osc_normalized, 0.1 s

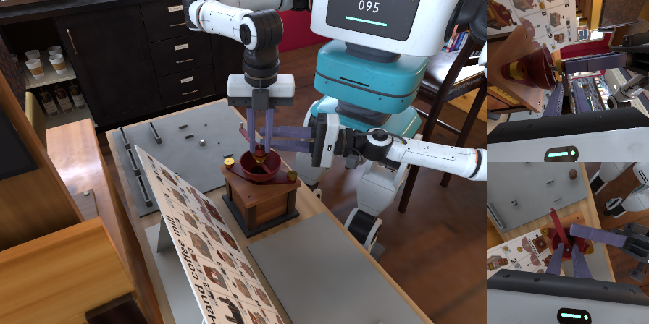R 468 -68 994, 0 -1 -100, -58 82 0, 23. L 421 -88 980, 51 -86 1, 0 1 100, 25. Base. Camera 933 272 1455, -57 -48 -66, -62 78 -3

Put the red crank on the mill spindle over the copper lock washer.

[0.000, 0.000, 0.000, 0.000, 0.000, 0.000, 1.00, 0.028, -0.043, -0.003, 0.000, 0.000, 0.000, 0.62, 0.000, 0.000, 0.000]
